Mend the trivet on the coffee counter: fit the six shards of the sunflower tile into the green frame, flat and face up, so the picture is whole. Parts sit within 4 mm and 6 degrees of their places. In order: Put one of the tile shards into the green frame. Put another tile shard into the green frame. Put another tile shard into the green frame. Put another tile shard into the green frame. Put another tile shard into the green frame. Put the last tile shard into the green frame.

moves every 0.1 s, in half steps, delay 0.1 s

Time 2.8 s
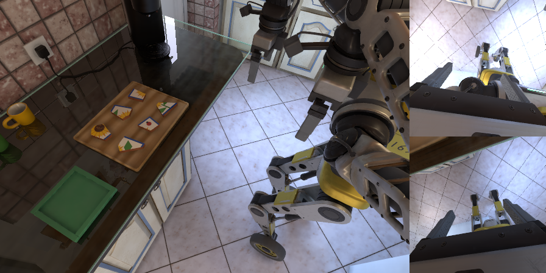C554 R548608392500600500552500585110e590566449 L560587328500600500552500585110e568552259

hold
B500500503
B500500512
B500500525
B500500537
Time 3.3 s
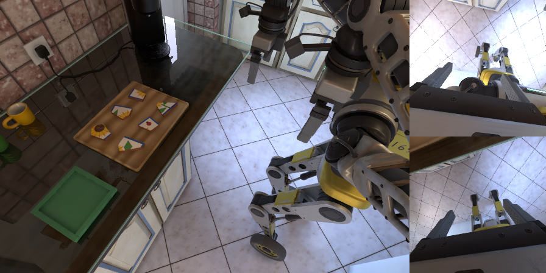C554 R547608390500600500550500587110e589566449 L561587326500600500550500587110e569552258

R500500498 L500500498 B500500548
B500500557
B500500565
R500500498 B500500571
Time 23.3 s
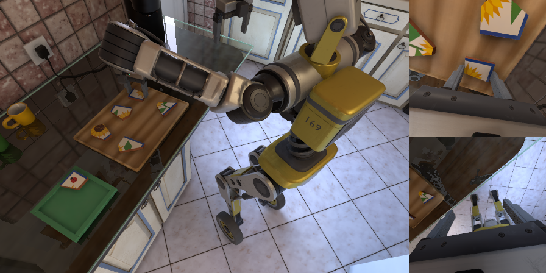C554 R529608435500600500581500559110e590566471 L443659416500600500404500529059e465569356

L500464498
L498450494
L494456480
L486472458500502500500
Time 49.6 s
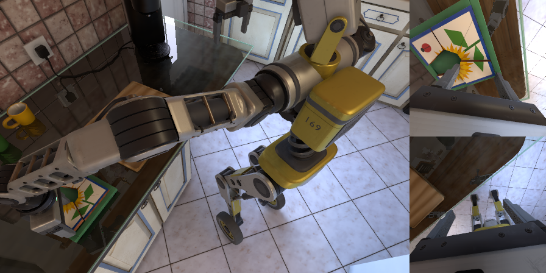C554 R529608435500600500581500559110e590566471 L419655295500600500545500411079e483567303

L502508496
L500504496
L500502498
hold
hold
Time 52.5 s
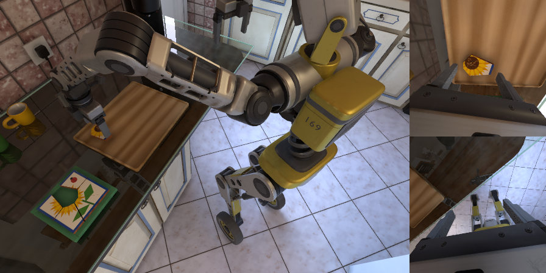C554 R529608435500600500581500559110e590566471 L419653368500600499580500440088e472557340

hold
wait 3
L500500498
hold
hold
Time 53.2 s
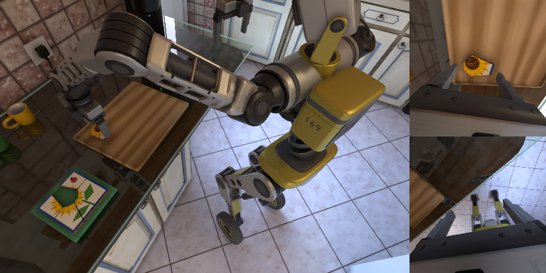C554 R529608435500600500581500559110e590566471 L419653368500600500580500440088e472557340

hold
L502516500
L502530498
L502530498
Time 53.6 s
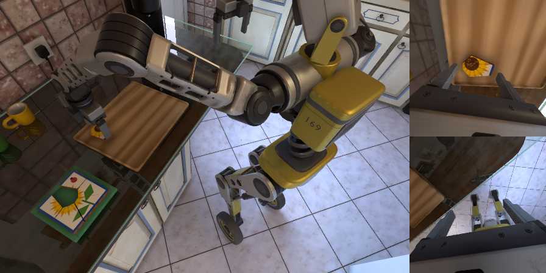C554 R529608435500600500581500559110e590566471 L420655368500600500580500440088e472558340

L500520500
hold
hold
L500500500
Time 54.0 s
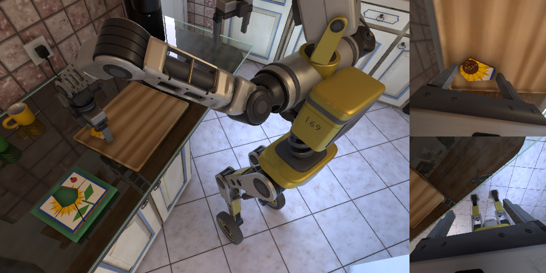C554 R529608435500600500581500559110e590566471 L419659368500600500580500440088e470560341

hold
L500500500500500500480
hold
hold
hold
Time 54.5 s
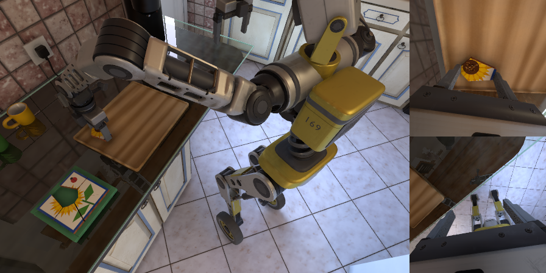C554 R529608435500600500581500559110e590566471 L420659368500600500580500440074e470560341

hold
L500492500500500500493
L500482500
L500464500
L500452498500502500500
L498458490500514500500
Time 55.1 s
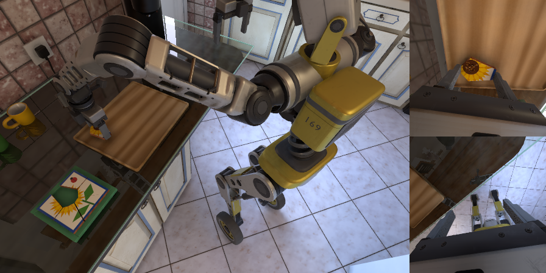C554 R529608435500600500581500559110e590566471 L420655368500600500580500440074e472558340

L498474480500532500500
L494488462500558500500
L492496446500580500500
L491500438500592500500
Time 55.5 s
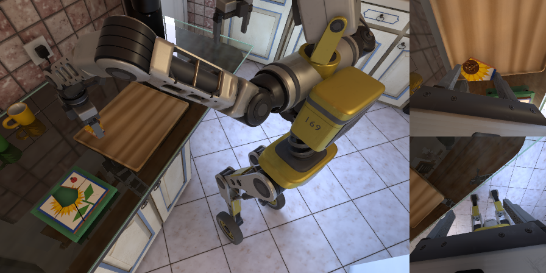C554 R529608435500600500581500559110e590566471 L419648363500600500562500422074e474557334

L489500434500598500500
L489500434500600500500
L491500434498600500500
L491500434498602500500
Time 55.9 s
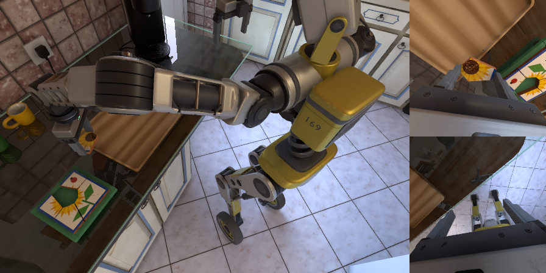C554 R529608435500600500581500559110e590566471 L417648349500600501495501400074e475563319

L489500434500602500500
L489500434500602500500
L489500432500602500500
L491500434500602500500
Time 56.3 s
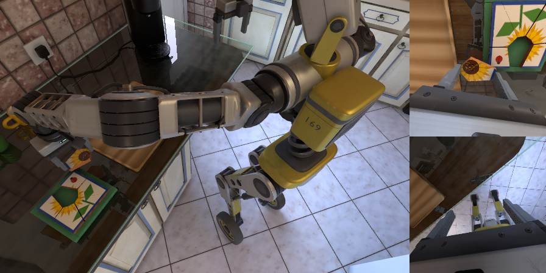C554 R529608435500600500581500559110e590566471 L414649335500600501428500431074e477569309

L491502434500602500500
L491504434498600500500
L489508438498596500500
L492514448500580500500
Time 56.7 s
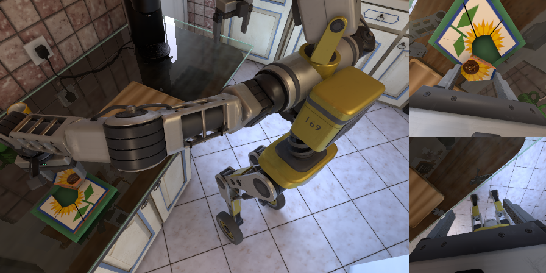C554 R529608435500600500581500559110e590566471 L412649320500600500400500499074e479574303

L494516460500560500500
L498514478500536500500
L500508492500516502500
L500502498
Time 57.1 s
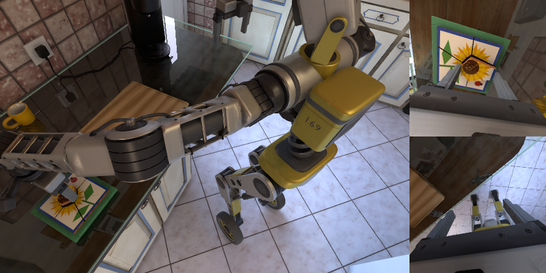C554 R529608435500600500581500559110e590566471 L411652311501600500410500544074e479578301

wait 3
L500500500
hold
L500502500
L502504500
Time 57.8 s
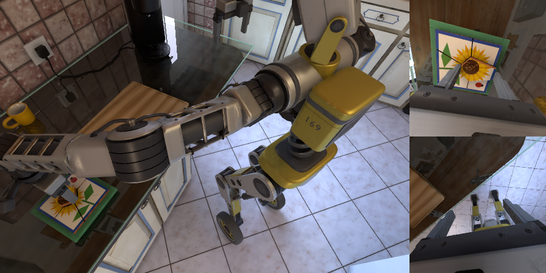C554 R529608435500600500581500559110e590566471 L411653311500600501411499546074e480578301

L502508500
L500510500
L498510502
L500508500
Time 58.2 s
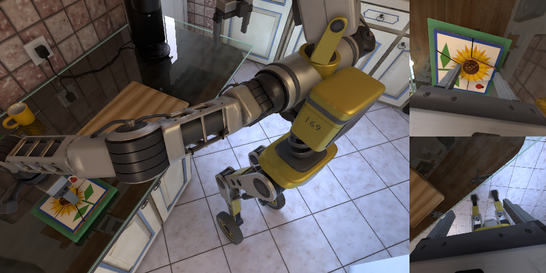C554 R529608435500600500581500559110e590566471 L411654311500600501411499546074e480578301

L500506500498500496500
L500504500496500492500
L500504500496500492500
L500502500498500494500
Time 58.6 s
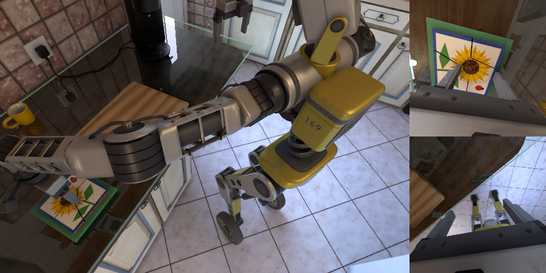C554 R529608435500600500581500559110e590566471 L411656311503600499411504546074e478580302

hold
hold
hold
L500500498500500500510
L500500500500500500506
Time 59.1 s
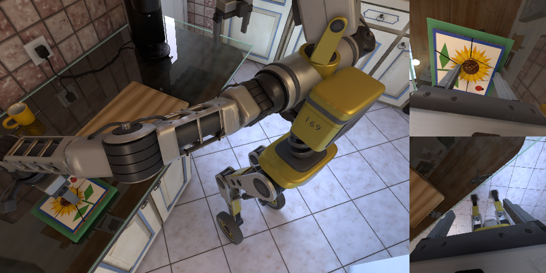C554 R529608435500600500581500559110e590566471 L411656311505600498411505546074e477581302

hold
hold
L500496500
L500490500
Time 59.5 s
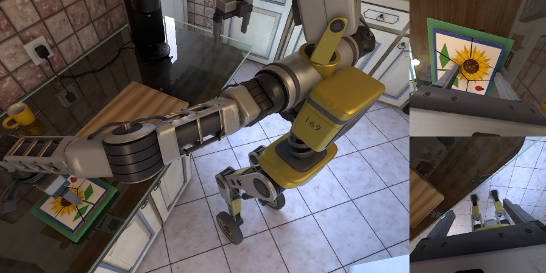C554 R529608435500600500581500559110e590566471 L411656311505600498411505546080e477581302

L502470498
L504444498
L508418500500500502513
L518402500502500504500
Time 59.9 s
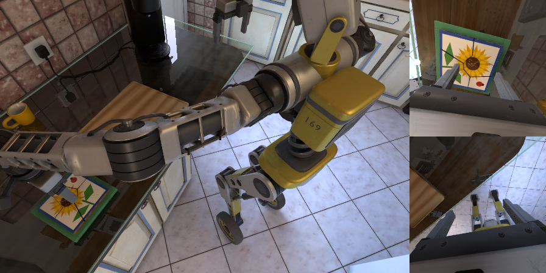C554 R529608435500600500581500559110e590566471 L411649311505600498411505546080e478579302

L526400498502500506516
L530410496502500506500
L526434498502500504503
L516462500
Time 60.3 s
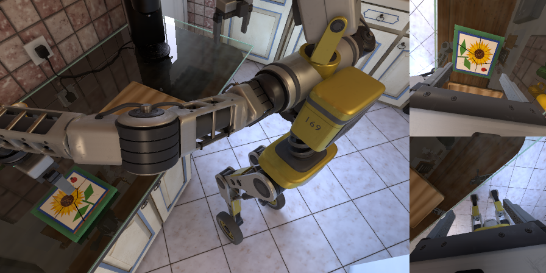C554 R529608435500600500581500559110e590566471 L416629311501600499411501546107e487567299

L508484500
hold
hold
hold
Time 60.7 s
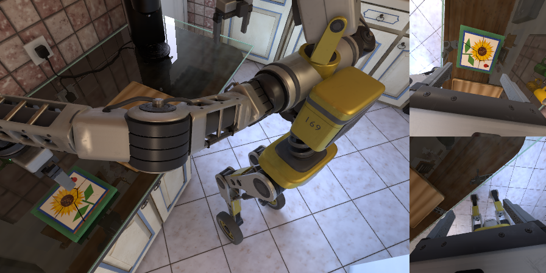C554 R529608435500600500581500559110e590566471 L419623311500600500411500546110e490565298

hold
hold
hold
hold
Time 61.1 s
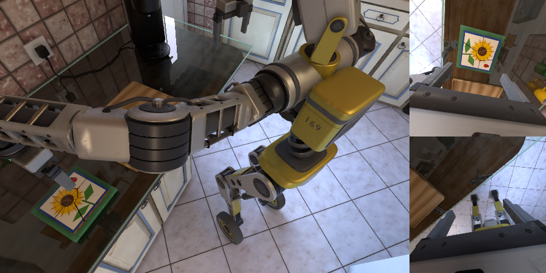C554 R529608435500600500581500559110e590566471 L419623310500600500411501546110e490565298

hold
hold
hold
hold
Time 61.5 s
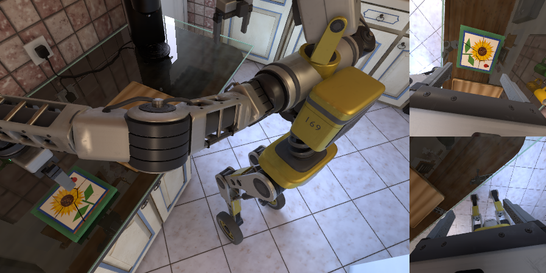C554 R529608435500600500581500559110e590566471 L419623310500600500411501546110e490565298

done
